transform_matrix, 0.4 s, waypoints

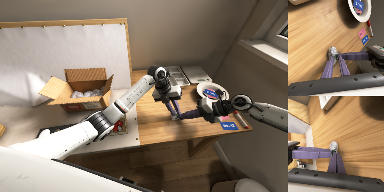R 494 -98 24, 6 67 -74, -6 -74 -67, 2. L 499 -64 42, -5 -50 -87, -9 -86 50, 22. Base. Head 15 48. Camera 145 21 530, 65 17 -74, 26 -97 0
right matrix: 0.996 -0.061 0.063 0.494 -0.088 -0.738 0.669 -0.098 0.006 -0.672 -0.741 0.024; gripper: 0.002
left matrix: 0.995 -0.092 -0.050 0.499 -0.104 -0.862 -0.496 -0.064 0.002 0.499 -0.867 0.042; gripper: 0.022
base: 0.000 0.000 0.000
head: 0.261 0.837

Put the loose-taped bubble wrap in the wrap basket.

right matrix: 0.996 -0.063 0.060 0.494 -0.087 -0.739 0.668 -0.098 0.002 -0.671 -0.742 0.022; gripper: 0.000
left matrix: 0.994 -0.095 -0.057 0.499 -0.110 -0.883 -0.457 -0.057 -0.007 0.461 -0.888 0.029
